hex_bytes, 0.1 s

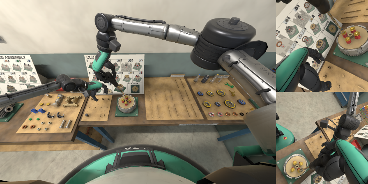R -135 313 339, 26 96 13, -86 29 -42, 25, tips 15 28 124, 22 68 126, 4 68 126, -12 62 122, -27 64 109. L -239 482 355, 0 100 -2, -56 -1 -83, 60, tips 15 -9 124, 23 -84 126, 6 -84 125, -10 -41 66, -21 -39 59. Base. Head -3 51. Camera 595, 0 78 62, 100 0 0

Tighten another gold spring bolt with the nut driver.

7FE805818800800800E4A8008008008008008008008008008008008008008008008008008008008008005FC800800800800800800800800800800800800800800800800800800800800
